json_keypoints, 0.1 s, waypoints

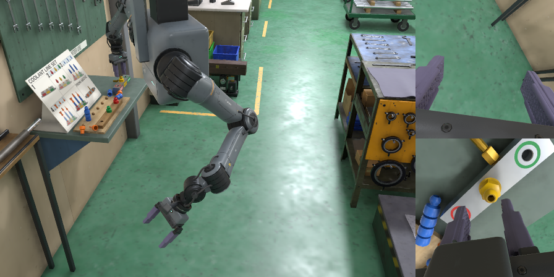R 79 -847 889, 0 -1 -100, -90 -44 0, 41. L 196 379 818, 66 -7 -74, 26 -91 32, 94. Base. Camera 367 1333 1791, -30 -79 -53, -93 36 -1
{"right": {"points": [78.9, -845.9, 1008.9, 106.5, -833.2, 889.0, 52.1, -860.0, 888.9]}, "left": {"points": [116.0, 386.5, 906.9, 210.7, 326.5, 835.6, 180.9, 430.5, 799.6]}, "base": [0.0, 0.0, 0.000]}

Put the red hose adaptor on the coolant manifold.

{"right": {"points": [96.0, -787.7, 1038.3, 116.7, -764.9, 918.4, 76.4, -810.2, 918.1]}, "left": {"points": [116.0, 386.8, 907.0, 210.7, 326.8, 835.7, 180.9, 430.8, 799.7]}}
